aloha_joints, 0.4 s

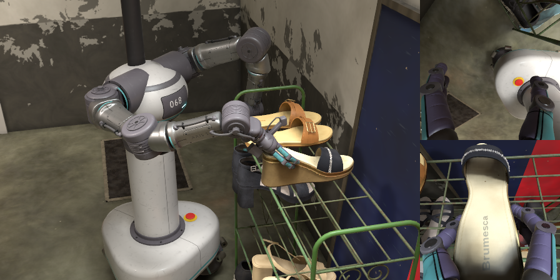R joints 91 28 110 57 -84 -63 68, 527 -105 754, 49 55 -68, 75 -67 0, 45, tips 0 -31 95, 8 26 97, -8 25 97. L joints 118 7 -11 129 -31 13 110, 220 240 488, 0 0 -100, 0 -100 0, 83, tips 0 50 96, 8 -49 97, -8 -49 97. Torso joints 11. Camera 980 -1048 1371, -51 71 -48, 82 57 -3
[2.055, 0.120, -0.194, 2.248, -0.549, 0.225, 1.913, 1.00, 0.000, 0.050, 0.096, 0.008, -0.049, 0.097, -0.008, -0.049, 0.097, 1.594, 0.485, 1.921, 0.992, -1.466, -1.104, 1.186, 0.54, 0.000, -0.031, 0.095, 0.008, 0.026, 0.097, -0.008, 0.025, 0.097, 0.011]

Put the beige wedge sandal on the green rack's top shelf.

[2.055, 0.119, -0.194, 2.248, -0.548, 0.226, 1.913, 1.00, 0.000, 0.050, 0.096, 0.008, -0.049, 0.097, -0.008, -0.049, 0.097, 1.594, 0.504, 1.920, 1.019, -1.464, -1.106, 1.196, 0.67, 0.000, -0.036, 0.095, 0.008, 0.034, 0.097, -0.008, 0.034, 0.097, 0.011]
